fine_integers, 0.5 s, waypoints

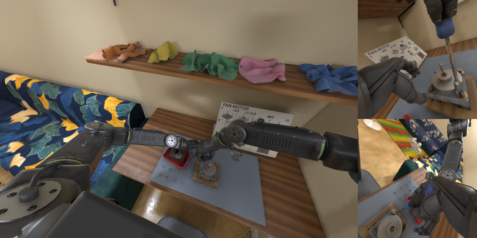R 403 2 249, -1 -7 -100, -27 96 -7, 21, tips 13 20 104, 20 54 106, 4 55 105, -9 36 47, -18 35 43. L 478 29 138, -4 -46 -89, -63 70 -33, 49, tips 13 -8 104, 20 -70 106, 5 -70 105, -8 -34 55, -18 -33 50. Base. Camera 131 27 753, 66 23 -71, 33 -94 0
40287,160,24852,4194,-30925,1107,2129,1283,2049,10419,2039,5395,10582,444,5481,10538,-851,3591,4716,-1811,3464,4301,47817,2922,13829,9469,-27187,6393,4890,1262,-846,10449,1968,-6987,10560,538,-7006,10536,-807,-3388,5547,-1801,-3261,4998,0,0,0

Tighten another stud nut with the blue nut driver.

40063,298,24697,12601,-28570,822,615,1365,3083,10196,1896,4612,10355,458,5120,10416,-849,3568,4706,-1781,3463,4303,47824,2950,13809,9464,-27187,6389,4956,1265,-854,10450,1969,-7003,10561,539,-7022,10538,-810,-3383,5521,-1787,-3262,5007,2,-2,2
